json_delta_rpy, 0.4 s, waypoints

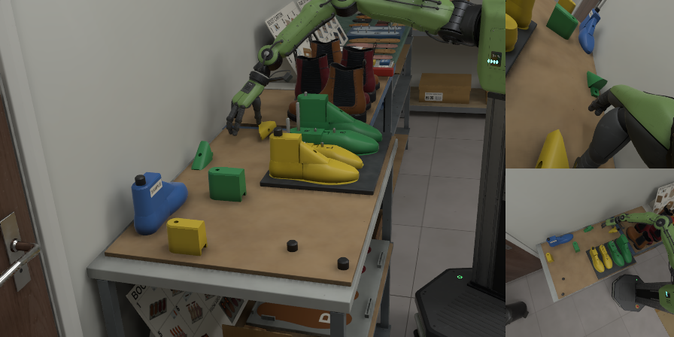R 519 -612 63, 2 -16 -99, 100 5 2, 96, tips 15 -10 124, 24 102 125, 7 102 126, -10 41 66. Base. Camera 1716 807 746, -59 -69 -41, -74 67 -7

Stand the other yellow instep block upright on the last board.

{"arm": {"position": {"x": 3.6, "y": -15.6, "z": -6.8}, "rotation": {"roll": -4.1, "pitch": -0.3, "yaw": -1.9}, "grip": 0.99, "thumb": {"thumb_x": -0.6, "thumb_y": 2.5, "thumb_z": 0.5}, "index": {"index_x": -0.1, "index_y": -0.1, "index_z": 0.0}, "middle": {"middle_x": 0.0, "middle_y": 0.2, "middle_z": 0.0}, "ring": {"ring_x": 0.0, "ring_y": 0.0, "ring_z": 0.1}}, "base": {"forward": -0.1, "left": 0.0, "turn_left": 0.0}}
